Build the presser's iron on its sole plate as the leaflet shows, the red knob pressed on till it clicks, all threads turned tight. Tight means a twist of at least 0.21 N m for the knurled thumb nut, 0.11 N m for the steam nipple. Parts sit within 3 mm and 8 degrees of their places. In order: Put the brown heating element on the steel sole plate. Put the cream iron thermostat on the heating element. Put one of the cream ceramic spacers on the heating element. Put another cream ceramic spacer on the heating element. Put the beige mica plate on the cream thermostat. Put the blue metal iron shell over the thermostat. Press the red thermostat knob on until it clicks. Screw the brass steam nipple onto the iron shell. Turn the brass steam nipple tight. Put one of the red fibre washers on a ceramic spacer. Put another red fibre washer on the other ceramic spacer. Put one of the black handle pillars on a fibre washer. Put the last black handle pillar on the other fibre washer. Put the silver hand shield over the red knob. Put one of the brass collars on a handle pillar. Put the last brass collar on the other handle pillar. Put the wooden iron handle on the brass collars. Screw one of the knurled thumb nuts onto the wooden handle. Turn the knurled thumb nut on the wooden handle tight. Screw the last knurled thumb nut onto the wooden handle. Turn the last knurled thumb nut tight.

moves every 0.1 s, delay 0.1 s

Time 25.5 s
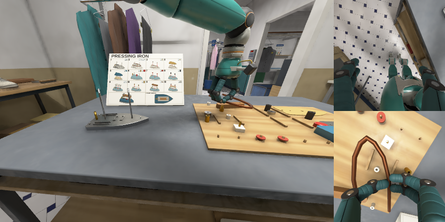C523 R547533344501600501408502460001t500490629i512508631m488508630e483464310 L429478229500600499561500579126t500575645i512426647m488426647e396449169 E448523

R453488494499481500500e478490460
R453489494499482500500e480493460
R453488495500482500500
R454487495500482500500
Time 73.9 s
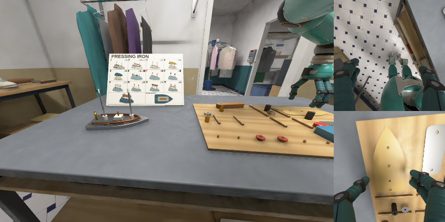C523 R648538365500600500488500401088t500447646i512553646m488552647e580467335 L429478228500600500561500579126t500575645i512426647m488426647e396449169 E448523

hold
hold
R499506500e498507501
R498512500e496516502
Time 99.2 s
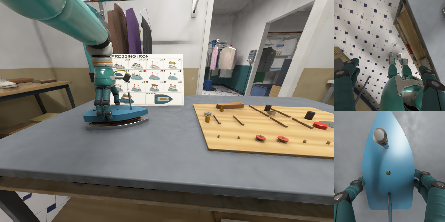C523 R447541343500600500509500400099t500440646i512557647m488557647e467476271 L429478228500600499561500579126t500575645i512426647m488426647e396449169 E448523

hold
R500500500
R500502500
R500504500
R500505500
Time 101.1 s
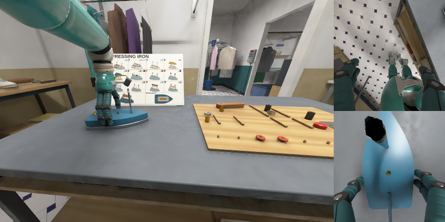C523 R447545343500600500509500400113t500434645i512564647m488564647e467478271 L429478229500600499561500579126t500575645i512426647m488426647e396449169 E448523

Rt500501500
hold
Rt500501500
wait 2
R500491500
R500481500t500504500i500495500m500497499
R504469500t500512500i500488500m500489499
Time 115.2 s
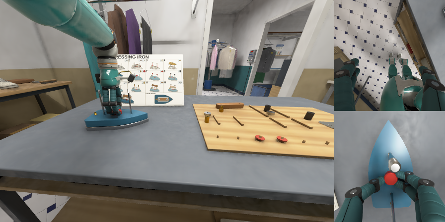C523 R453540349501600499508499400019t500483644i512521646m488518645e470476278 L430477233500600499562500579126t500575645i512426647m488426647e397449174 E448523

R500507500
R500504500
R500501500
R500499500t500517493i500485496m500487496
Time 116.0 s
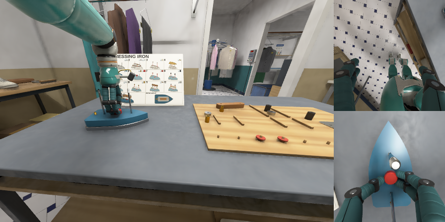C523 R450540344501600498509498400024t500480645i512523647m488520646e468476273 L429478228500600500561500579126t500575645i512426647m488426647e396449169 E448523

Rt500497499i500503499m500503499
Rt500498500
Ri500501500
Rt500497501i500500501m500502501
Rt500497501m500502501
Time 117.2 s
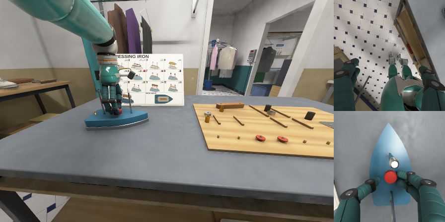C523 R451538344501600498509498400034t500473645i512525647m488525646e467476273 L429478228500600499561500579126t500575645i512426647m488426647e396449169 E448523

R510461501500498500500t500511497i500492498m500492498
R518456502500497500500t500502500i500498500m500499500
R524458503500496499500t500507498i500494499m500494499
R534470504500494499500t500497502i500502501m500501501
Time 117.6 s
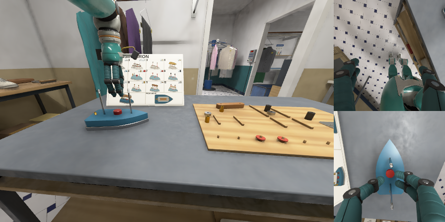C523 R456521345501600499512498401022t500480644i512520646m488520645e467469272 L429478228500600500561500579126t500575645i512426647m488426647e396449169 E448523

R544485505499492500500i500502501m500501501
R550498505499491500500e501495506
R551505505500491500500
R551510505500490500500
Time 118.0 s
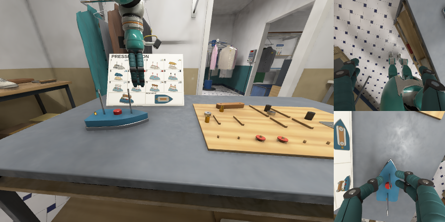C523 R478516347501600499525498403025t500478646i512521647m488520646e467464275 L429478229500600499561500579126t500575645i512426647m488426647e396450169 E448523

R551511506500490500500
R551512506500491499500
R551512506500491499500
R551511505500491500500
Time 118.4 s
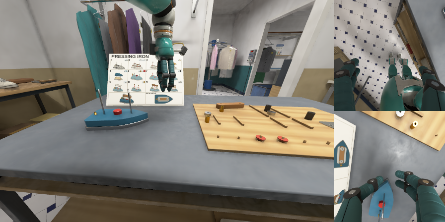C523 R501521350501600499539498408025t500478646i512521647m488520646e469466283 L429478228500600500561500579126t500575645i512426647m488426647e396449169 E448523

R551511505500491500500
R551511505500491500500
R551511506500490500500
R551511506501490500500e517503533
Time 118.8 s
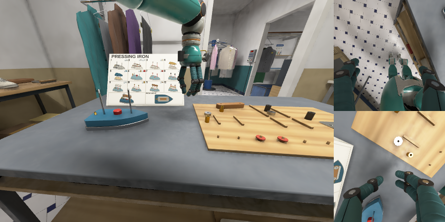C523 R520525352500600499550499413025t500478646i512521647m488520646e473468292 L429478228500600500561500579126t500575645i512426647m488426647e396449169 E448523

R551512505501491500500
R551511505500491500500
R551511505500491500500
R551511506501491500500
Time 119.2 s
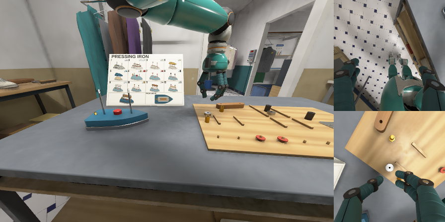C523 R545531355500600499563499422025t500478646i512521647m488520646e485471312 L429478229500600500561500579126t500575645i512426647m488426647e396450169 E448523

R550511505501491500500
R547510505500491500500
R543509504500492500500
R533507503501494500500
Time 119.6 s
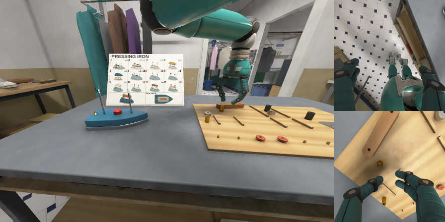C523 R566535357500600499572500431025t500478646i512521647m488520646e499475325 L429478228500600500561500579126t500575645i512426647m488426647e396450169 E448523

R522505502501496499500
R510502501500498499500
R503501501
R500500500
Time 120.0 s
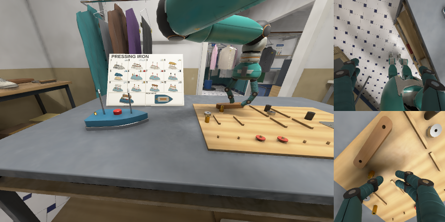C523 R572536358500600500575500434025t500478646i512521647m488520646e503476328 L429478228500600500561500579126t500575645i512426647m488426647e396450169 E448523

hold
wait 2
R497500503500497500500
R493500506500494500500
R487500510500489500500
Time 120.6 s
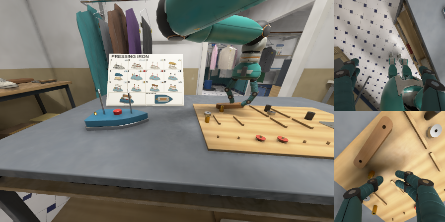C523 R571536358500600500576500435025t500478646i512521647m488520646e503476328 L429478228500600499561500579126t500575645i512426647m488426647e396450169 E448523

R483500513500485500500
R482500514500484500500
R483500514500485500500
R486500511500488501500
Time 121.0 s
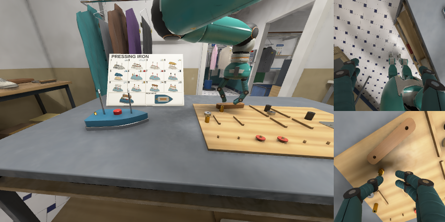C523 R565536363501600500587499451025t500478646i512521647m488520646e500476326 L429478228500600499561500579126t500575645i512426647m488426647e396450169 E448523

R491500507500491501500
R495501503
hold
R500500500
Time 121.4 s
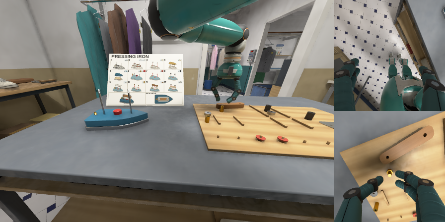C523 R560537367500600500593500463025t500478646i512521647m488520646e499476325 L429478228500600499561500579126t500575645i512426647m488426647e396450169 E448523

hold
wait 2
R500507499500501500500
R499514498500502500500
R499518498
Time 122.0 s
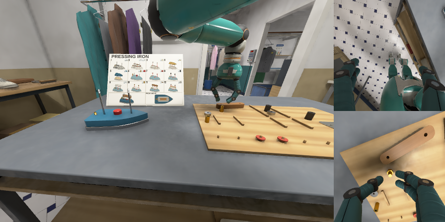C523 R560538367500600500593500463025t500478646i512521647m488520646e499477325 L429478228500600500561500579126t500575645i512426647m488426647e396449169 E448523

R500519498
R500518499
R500515500
R500509500
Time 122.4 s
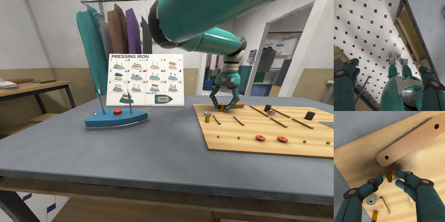C523 R560546366500600500592500462025t500478646i512521647m488520646e499482324 L429478228500600499561500579126t500575645i512426647m488426647e396450169 E448523

hold
hold
Rt500505500i500495500m500495500
hold
Rt500505500i500495500
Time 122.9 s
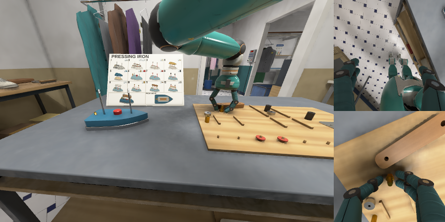C523 R560548366500600500592500462021t500480646i512519647m488519647e499482324 L429478228500600500561500579126t500575645i512426647m488426647e396450169 E448523

Rt500505500i500495500m500495500
Rt500505500i500495500m500495500
Rt500505500i500495500m500495500
Rt500502499i500499499m500499499
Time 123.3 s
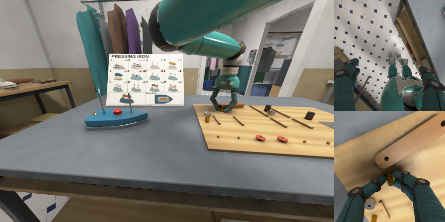C523 R560548366500600500592500462012t500485646i512514647m488514647e499482324 L429478228500600500561500579126t500575645i512426647m488426647e396450169 E448523

Rt500505497i500496498m500497498
Rt500509496i500493497m500494497
Rt500511495i500491497m500492497
hold
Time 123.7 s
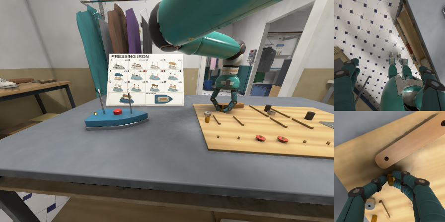C523 R560548366500600500592500462009t500487645i512514646m488513646e499482324 L429478228500600499561500579126t500575645i512426647m488426647e396450169 E448523

hold
R500492500
R498484500500501500500
R489476498501502500500
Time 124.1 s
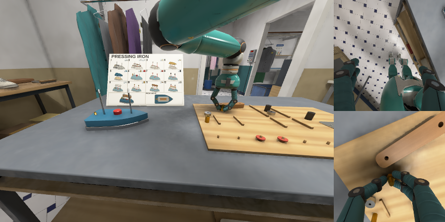C523 R560544366500600500592500461009t500487645i512514647m488513646e498480324 L429478228500600499561500579126t500575645i512426647m488426647e396449169 E448523

R477473496500503499500
R463476494500504499500
R454483492500505500500
R450486491500506500500
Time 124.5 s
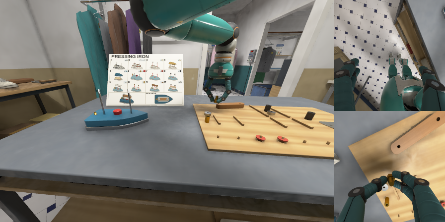C523 R548535364500600501590500457009t500487645i512514647m488513646e491475319 L429478228500600499561500579126t500575645i512426647m488426647e396450169 E448523

R450486491499506499500
R450487491499505499500
R450487491500505500500
R450486492500506500500e481488468
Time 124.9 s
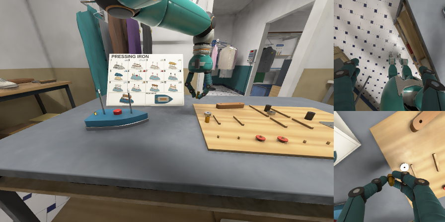C523 R526530360502600500586499449009t500487645i512514647m488513646e479471304 L429478228500600499561500579126t500575645i512426647m488426647e396450169 E448523

R450486492499506500500
R449487491500506500500
R450486491500506500500
R450486491500506500500
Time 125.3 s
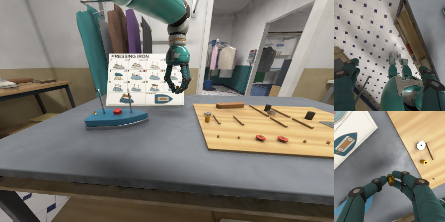C523 R504523356502600500581499442009t500487645i512514647m488513646e472467290 L429478228500600499561500579126t500575645i512426647m488426647e396449169 E448523

R450486491500506500500
R450487492500506500500
R450487492500506500500
R449489491500506500500
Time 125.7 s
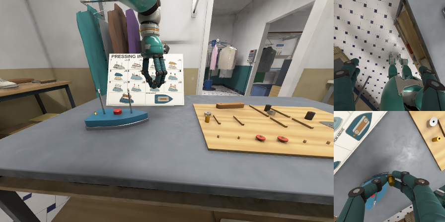C523 R483518352502600500575498434009t500487645i512514647m488513646e468465279 L429478228500600499561500579126t500575645i512426647m488426647e396449169 E448523

R449491491500506500500
R449495491499506500500
R448497491500506500500
R448499491500506500500
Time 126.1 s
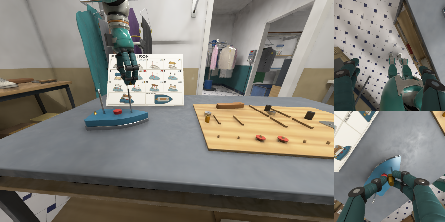C523 R460514348503600499569497428009t500487645i512514647m488513646e467464275 L429478228500600499561500579126t500575645i512426647m488426647e396449169 E448523

R449500491500506501500t500508497i500491496
R452500492500506501500
R456500493500505500500
R466500495500504500500
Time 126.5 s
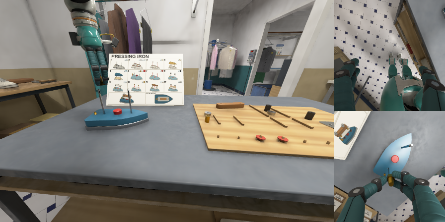C523 R436514343504600499562497422009t500487645i512513646m488512646e468464278 L429478228500600500561500579126t500575645i512426647m488426647e396449169 E448523

R478501497500503501500
R490501498
hold
R500500500
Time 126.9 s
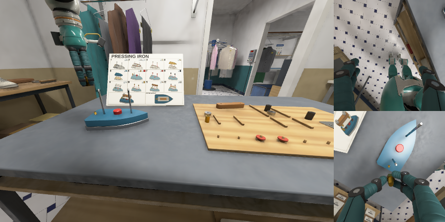C523 R430514342504600499560497420009t500487645i512513646m488512646e469463281 L429478228500600499561500579126t500575645i512426647m488426647e396449169 E448523

hold
hold
R500506501500500502500
R500514501500500503500
R500524500
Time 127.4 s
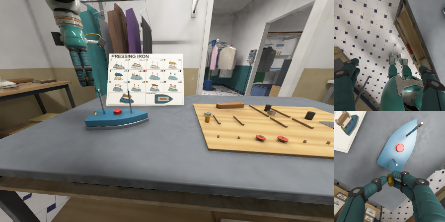C523 R430515343502600499560498420009t500487645i512513646m488512646e469464280 L429478228500600500561500579126t500575645i512426647m488426647e396449169 E448523

R500529500
R500527500
R500518500
R500509500
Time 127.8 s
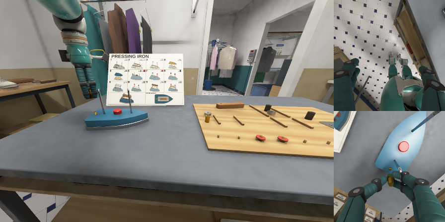C523 R430526343501600499560498420009t500487645i512513646m488512646e468469279 L429478229500600499561500579126t500575645i512426647m488426647e396449169 E448523

hold
hold
hold
R500508500
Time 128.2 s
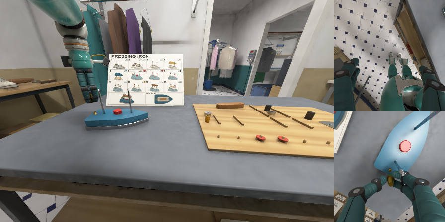C523 R430529343501600499560499420009t500487645i512513646m488512646e468471279 L429478228500600500561500579126t500575645i512426647m488426647e396449169 E448523

R501516500
R501521500
R500518500
R499511499
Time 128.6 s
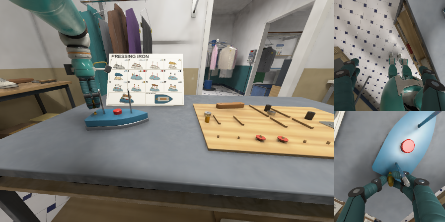C523 R430535343501600499560499420009t500487645i512513646m488512646e468474279 L429478229500600499561500579126t500575645i512426647m488426647e396449169 E448523

R500504500
hold
hold
R500500500
R500502500
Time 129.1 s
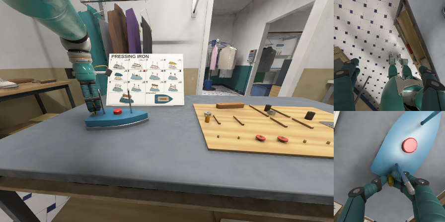C523 R430537343501600499560499420009t500487645i512513646m488512646e468475279 L429478228500600500561500579126t500575645i512426647m488426647e396449169 E448523

R500504500
R500504499
R500504499
R500505499
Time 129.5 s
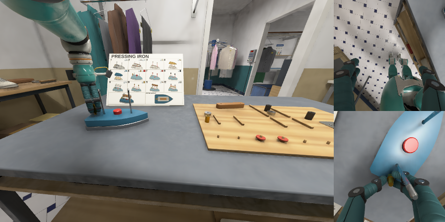C523 R430539343501600499560499420009t500487645i512513646m488512646e469476279 L429478228500600499561500579126t500575645i512426647m488426647e396449169 E448523

R500500500
hold
hold
hold
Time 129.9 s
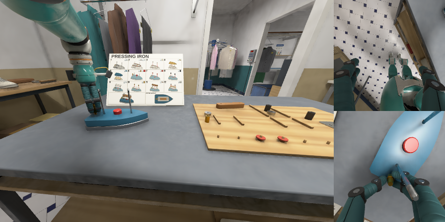C523 R430539342501600499560499420009t500486645i512513646m488511645e469476279 L428478229500600499561500579126t500575645i512426647m488426647e396449169 E448523

R500499500
hold
hold
R500496500
